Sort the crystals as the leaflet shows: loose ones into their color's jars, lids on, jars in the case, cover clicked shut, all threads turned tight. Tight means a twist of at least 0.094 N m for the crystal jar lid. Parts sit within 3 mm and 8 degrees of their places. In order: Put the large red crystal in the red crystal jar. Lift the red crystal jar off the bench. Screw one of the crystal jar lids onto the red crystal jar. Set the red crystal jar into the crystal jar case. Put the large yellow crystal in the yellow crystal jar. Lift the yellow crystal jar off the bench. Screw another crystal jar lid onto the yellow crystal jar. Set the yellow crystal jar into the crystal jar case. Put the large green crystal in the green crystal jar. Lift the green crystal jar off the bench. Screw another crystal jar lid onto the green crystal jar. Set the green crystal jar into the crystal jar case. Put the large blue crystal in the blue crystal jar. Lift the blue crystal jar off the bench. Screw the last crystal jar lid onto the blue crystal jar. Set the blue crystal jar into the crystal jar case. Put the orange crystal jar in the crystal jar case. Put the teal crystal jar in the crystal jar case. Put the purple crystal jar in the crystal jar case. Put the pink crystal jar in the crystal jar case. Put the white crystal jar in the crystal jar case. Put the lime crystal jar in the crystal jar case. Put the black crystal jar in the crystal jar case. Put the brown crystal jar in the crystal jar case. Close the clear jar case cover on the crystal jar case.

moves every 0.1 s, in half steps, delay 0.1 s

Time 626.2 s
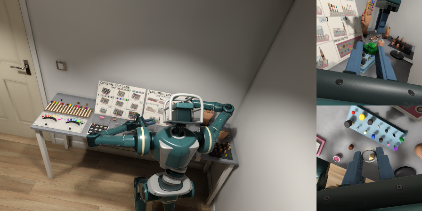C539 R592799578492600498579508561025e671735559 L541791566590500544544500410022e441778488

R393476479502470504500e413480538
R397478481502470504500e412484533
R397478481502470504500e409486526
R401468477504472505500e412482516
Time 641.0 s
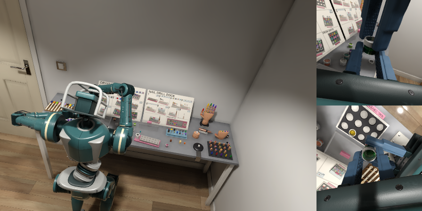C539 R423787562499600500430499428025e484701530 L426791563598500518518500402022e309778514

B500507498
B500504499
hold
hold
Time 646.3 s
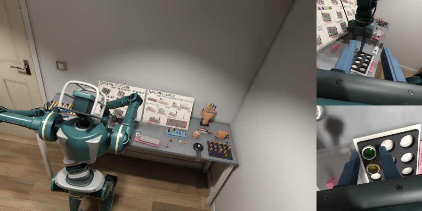C539 R442831572500600499494499400035e499732549 L379791555598500518518500402043e297750489

R547490439500494500500
R556502429499494502500e565494479
R558510425497494501500e575516481
R552514431498494499500e572526483
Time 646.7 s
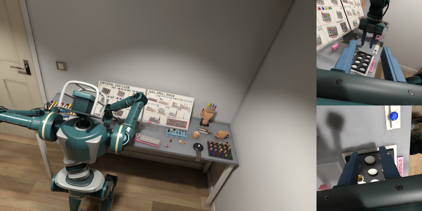C539 R451828559499600500498500400035e510727545 L379791555598500518518500402043e297750489

R538514450e552528488
R522514471500496500500e535528493
R510510487e518520497
hold
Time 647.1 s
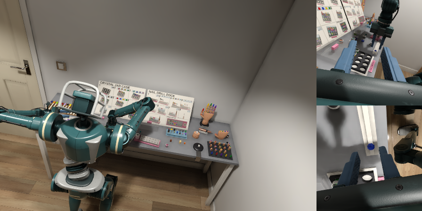C539 R460831548499600500502500400035e522733542 L379791555598500518518500402043e297750489

hold
hold
hold
R500504500500500500490
R500508500
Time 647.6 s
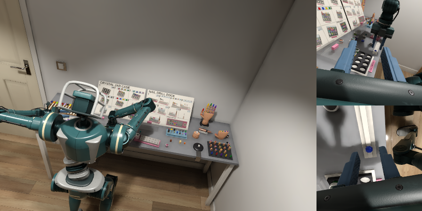C539 R460831548499600499502499400035e523734542 L379791555598500518518500402043e297750489

R500514500
R500516500
R500518500
R500518500501500498500e501522506
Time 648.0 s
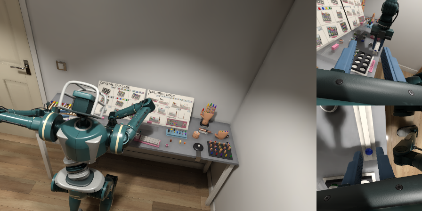C539 R460834548499600499502499400025e522736542 L379791555598500518518500402043e297750489

hold
L500500500
R500500500
hold
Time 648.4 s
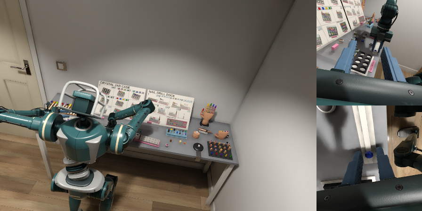C539 R460836548500600500502500400025e523739543 L379791555598500518518500402043e297750489

R500500500500500500475
R500500500
hold
hold
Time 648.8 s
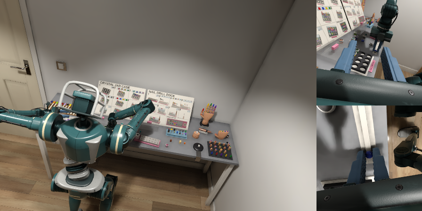C539 R460836548500600500502500400013e522739543 L379791555598500518518500402043e297750489

hold
hold
R500488500
R502474501500498500500
R510464511500486500500
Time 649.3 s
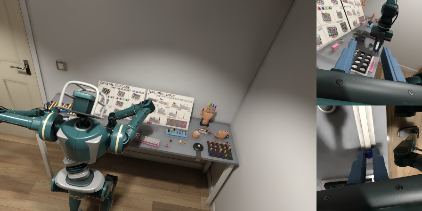C539 R460834548500600500502500400013e523738543 L379791555598500518518500402043e297750489

R520460524500472500500
R536468541497466501500
R549478554498464499500
R558484562500464500500
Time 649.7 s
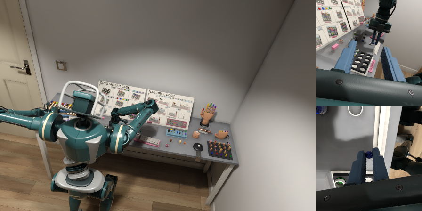C539 R466827555499600499523499403013e528734539 L379791555598500518518500402043e297750489

R559488565500464500500
R557490563500464500500
R551494558501466498500e516504489
R539500540501470498500e508502495
